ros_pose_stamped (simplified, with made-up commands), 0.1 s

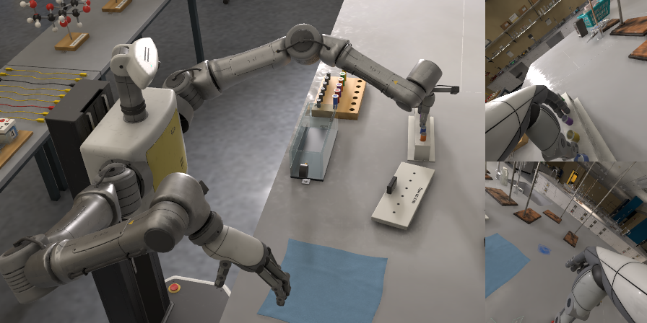R 520 -499 303, 0 0 -100, 100 0 0, 104, tips 9 -10 133, 25 112 135, 7 113 135, -11 113 131. L 788 427 86, 0 0 -100, 7 -100 0, 56, tips 13 -15 134, 25 -87 136, 7 -87 135, -11 -44 71. Base. Camera 802 -1209 1184, -28 74 -61, 95 28 -9
right_pose: {position: {x: 0.5204, y: -0.4987, z: 0.3029}, orientation: {x: -0.707, y: -0.707, z: 0.001, w: 0.001}}
right_gripper: {position: 0.1037}
right_thumb: {thumb_x: 0.0088, thumb_y: -0.0100, thumb_z: 0.1331}
right_index: {index_x: 0.0249, index_y: 0.1123, index_z: 0.1349}
right_middle: {middle_x: 0.0065, middle_y: 0.1127, middle_z: 0.1353}
right_ring: {ring_x: -0.0114, ring_y: 0.1131, ring_z: 0.1313}
left_pose: {position: {x: 0.7878, y: 0.4270, z: 0.0857}, orientation: {x: -0.999, y: -0.036, z: 0.001, w: 0.000}}
left_gripper: {position: 0.0556}
left_thumb: {thumb_x: 0.0128, thumb_y: -0.0154, thumb_z: 0.1340}
left_index: {index_x: 0.0253, index_y: -0.0874, index_z: 0.1359}
left_middle: {middle_x: 0.0066, middle_y: -0.0871, middle_z: 0.1354}
left_ring: {ring_x: -0.0110, ring_y: -0.0438, ring_z: 0.0709}
base: {forward: 0.0000, left: 0.0000, turn_left: 0.000}

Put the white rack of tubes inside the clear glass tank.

right_pose: {position: {x: 0.5206, y: -0.4987, z: 0.3029}, orientation: {x: -0.707, y: -0.707, z: 0.000, w: 0.001}}
left_pose: {position: {x: 0.7890, y: 0.4269, z: 0.0837}, orientation: {x: -0.999, y: -0.036, z: 0.001, w: -0.001}}
left_gripper: {position: 0.0473}
left_thumb: {thumb_x: 0.0138, thumb_y: -0.0194, thumb_z: 0.1340}
left_index: {index_x: 0.0253, index_y: -0.0824, index_z: 0.1359}
left_middle: {middle_x: 0.0066, middle_y: -0.0821, middle_z: 0.1354}
left_ring: {ring_x: -0.0110, ring_y: -0.0436, ring_z: 0.0703}
base: {forward: 0.0000, left: 0.0001, turn_left: 0.000}
